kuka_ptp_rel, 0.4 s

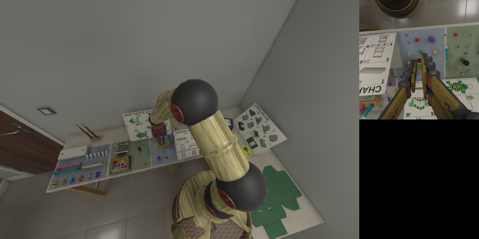R joints -19 4 40 102 0 34 27, 474 153 311, 0 0 -100, 15 99 0, 7. Torso joints 426. Base. Camera 46 167 1110, 58 -21 -79, -33 -94 0

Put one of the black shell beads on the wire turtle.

PTP_REL {A1 0.09, A2 -0.57, A3 0.09, A4 0.56, A5 0.06, A6 -0.24, A7 -0.13}
GRIP(6.3)
SET_base({forward 60.9, left 36.4, turn_left 0.08})
